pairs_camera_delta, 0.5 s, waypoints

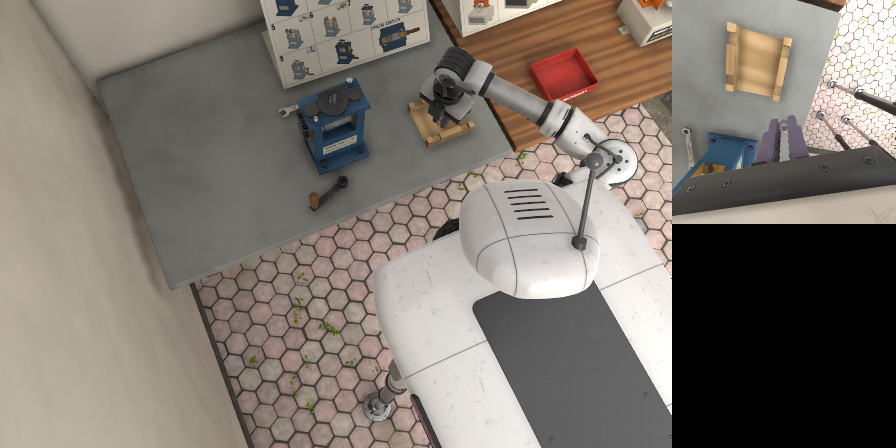R 245 -244 1596, 2 33 94, 75 62 -24, 12. Base. Camera 1587, -1 -34 -94

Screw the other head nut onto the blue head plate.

position x=-108 y=+29 z=-100 rotation rx=-0.6 ry=-12.8 rz=-34.9 grip=-12 | base forward=+0 left=+0 turn_left=+0.0
